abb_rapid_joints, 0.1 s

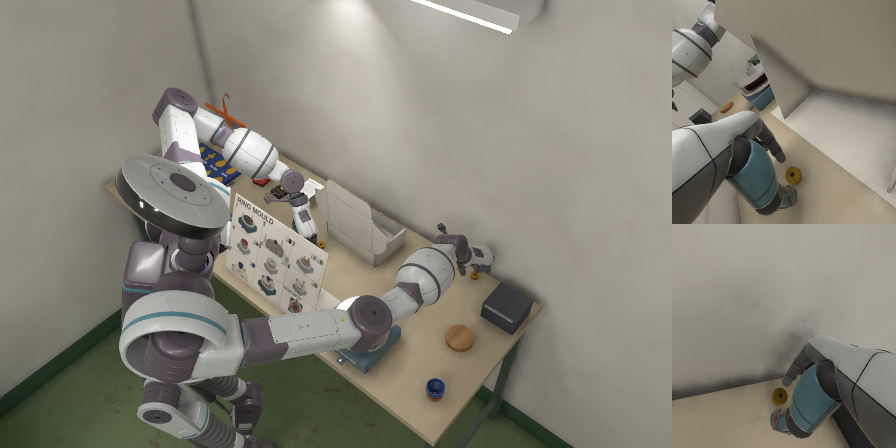R joints 85 -13 -84 38 42 -48 62, 875 314 846, -1 18 -98, 100 9 0, 25, tips 21 26 153, 22 89 155, 8 54 93. L joints 99 106 -120 120 115 -37 -78, 315 477 845, 0 0 -100, -42 91 0, 25, tips 21 -26 153, 22 -89 155, 9 -54 93. Torso joints 517. Base. Camera 388 -939 2440, 2 69 -72, 100 -7 -4
T_ROB_R: MoveAbsJ [85.1,-12.5,-84.2,37.6,41.8,-48.4,61.6], vmax, fine, tool0;
T_ROB_R: g_MoveTo 25.1;
T_ROB_R: Set_thumb [21.2,26.3,153.5];
T_ROB_R: Set_index [22.2,89.4,154.8];
T_ROB_R: Set_middle [8.3,54.2,92.8];
T_ROB_L: MoveAbsJ [98.5,106.1,-120.3,120.5,115.4,-36.9,-77.7], vmax, fine, tool0;
T_ROB_L: g_MoveTo 25.1;
T_ROB_L: Set_thumb [21.1,-26.4,153.2];
T_ROB_L: Set_index [22.1,-89.5,155.0];
T_ROB_L: Set_middle [8.9,-54.3,93.2];
Set_torso [517.3];
Set_base [0.0,0.0,0.0];

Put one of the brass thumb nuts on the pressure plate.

T_ROB_R: MoveAbsJ [85.1,-13.8,-83.8,34.6,42.5,-47.2,59.9], vmax, fine, tool0;
T_ROB_R: g_MoveTo 25.2;
T_ROB_R: Set_thumb [21.4,26.4,153.5];
T_ROB_R: Set_index [21.4,89.6,155.0];
T_ROB_R: Set_middle [8.3,54.3,92.8];
T_ROB_L: MoveAbsJ [98.6,106.1,-120.3,120.4,115.5,-36.9,-77.8], vmax, fine, tool0;
T_ROB_L: g_MoveTo 25.3;
T_ROB_L: Set_thumb [21.2,-26.7,153.2];
T_ROB_L: Set_index [22.0,-89.6,154.9];
T_ROB_L: Set_middle [8.8,-53.8,93.1];
Set_base [-0.2,0.0,0.0];
